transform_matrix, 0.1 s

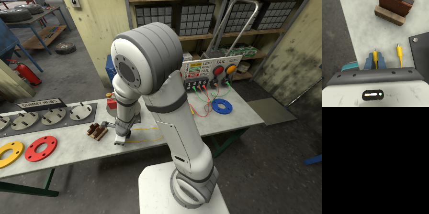R 335 319 15, 5 38 -93, 99 -14 0, 13. Base. Head -10 49. Camera 0 136 654, 65 -12 -75, -18 -98 0
matrix: 0.131 0.990 0.050 0.335 0.916 -0.140 0.376 0.319 0.379 -0.003 -0.925 0.015; gripper: 0.013
base: 0.000 0.000 0.000
head: -0.181 0.854

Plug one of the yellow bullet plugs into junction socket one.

matrix: 0.131 0.990 0.050 0.334 0.916 -0.140 0.376 0.319 0.379 -0.003 -0.925 0.022; gripper: 0.000
